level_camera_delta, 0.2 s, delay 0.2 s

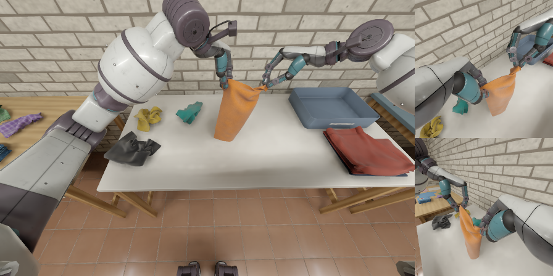R 227 301 493, -55 82 -15, -53 -20 83, 0, tips 22 53 151, 29 70 153, 7 67 152. L 65 301 490, 26 96 -8, -30 0 -95, 0, tips 24 -51 152, 31 -69 154, 7 -61 155. Base. Head 0 52. Camera 1483, 0 79 62, 100 0 0

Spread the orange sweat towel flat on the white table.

R499501515481518520500t503524489i500481492m500495498 L500500516500502500500t501472487i498519492m500511494 B500500500 E500500
